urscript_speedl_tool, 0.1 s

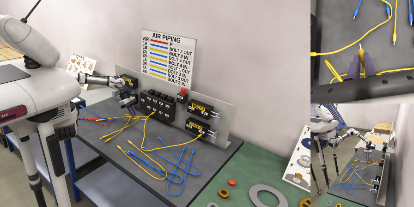R -109 733 1258, 43 87 -25, -49 -1 -87, 12. Base. Camera 1705, 2 46 89, 100 -4 0

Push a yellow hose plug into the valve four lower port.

speedl(in_tool([0.158, -0.070, 0.040, 0.72, -0.03, -1.30]), a=5)
rq_move(255)
set_base([0.000, 0.000, 0.00])
